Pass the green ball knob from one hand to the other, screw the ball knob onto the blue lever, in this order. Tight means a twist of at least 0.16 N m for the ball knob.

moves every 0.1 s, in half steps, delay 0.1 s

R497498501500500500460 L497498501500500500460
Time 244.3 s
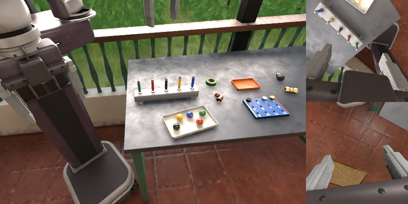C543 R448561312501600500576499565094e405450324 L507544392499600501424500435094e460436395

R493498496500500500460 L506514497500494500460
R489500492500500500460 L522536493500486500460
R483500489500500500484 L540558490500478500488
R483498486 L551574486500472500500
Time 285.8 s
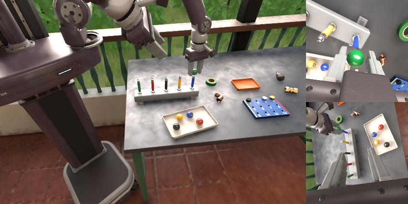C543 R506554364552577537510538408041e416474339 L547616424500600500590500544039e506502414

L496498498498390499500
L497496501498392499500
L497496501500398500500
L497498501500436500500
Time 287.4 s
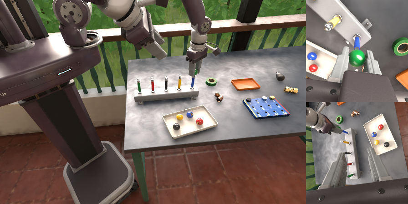C543 R506554364552577537510538408041e416474339 L547616424500600500582500557031e506503413

L499496502500608500497
L499496502500608500500
L499496502501608498500
L499496502503610499500
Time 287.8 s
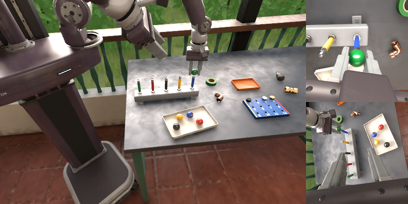C543 R506554364552577537510538408041e416474339 L547616424500600500597500478031e506503413

L498496504503608499500
L498496504501608498500
L498496504501608498500
L498496504501610498500
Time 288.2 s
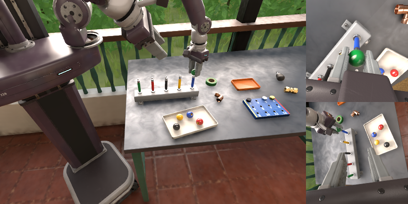C543 R506554364552577537510538408041e416474339 L547616424500600500549500413031e506503413

L498496504502610501500
L498496504503610499500
L498496504501608498500
L498496504503608499500
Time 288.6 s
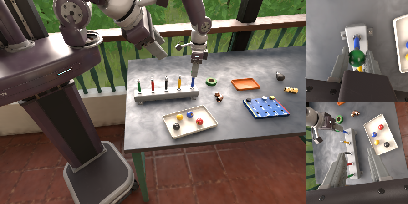C543 R506554364552577537510538408041e416474339 L547616423500600500468500405031e506503413

L498496504503608499500
L498496504503608499500
L498496504501610498500
L500496504501610498500
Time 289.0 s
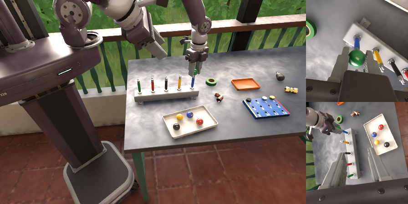C543 R506554364552577537510538408041e416474339 L547616423500600500409500459031e506503413

L500496504503608499500
L500496504504610497500
L500496504501608498500
L500496504501608498500
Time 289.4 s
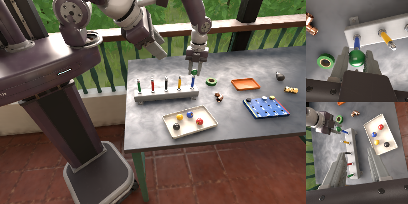C543 R506554364552577537510538408041e416474339 L547616423500600500409500541031e506503413

L500496504501594498509
L500496504501516498500
L500496504501434498500
L500496504501398498500
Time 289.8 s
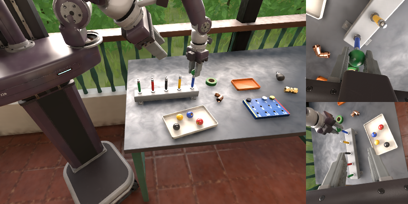C543 R506554364552577537510538408041e416474339 L547616424500600500442500581031e506503413

L500496504500388500500
L500496504500386500500
L497498501500390500500
L496496498500390500500
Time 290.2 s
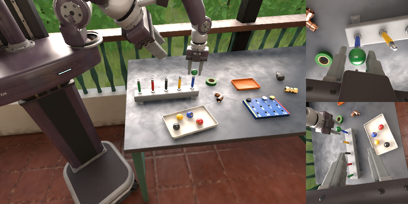C543 R506554365552577537510538408041e416474339 L547616424500600500401500515040e506503413

L496496498498390499500
L496498498498392499500
Re502504501 L497498501499392502500e508498502
L497498501499392502500
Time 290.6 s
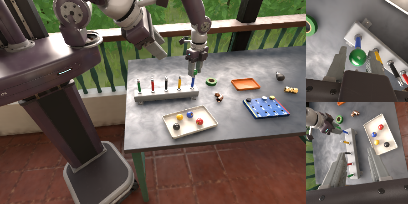C543 R506554364552577537510538408041e416474339 L547616424501600500423500437040e505503413

L497498501500390500500
L497498501500392500500
L496496498498392499500
L496496498498392499500
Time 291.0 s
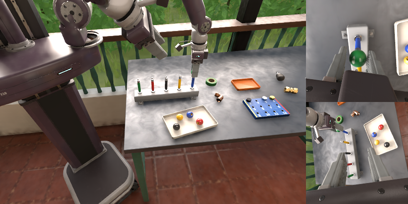C543 R506554364552577537510538408041e416474339 L547616424500600500495500400040e506502413

L497496501500390500500
L499498502500392500500
L497498501498392499500
L496498500498392499500
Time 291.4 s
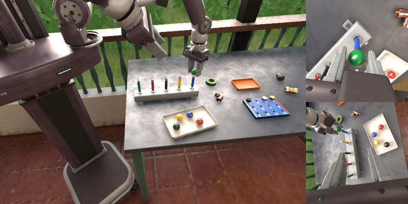C543 R506554364552577537510538408041e416474339 L547616424500600501570500429040e506502413

L497498501498390499500
L498498499500390500500
L498496499500390500500
L497496501498392499500
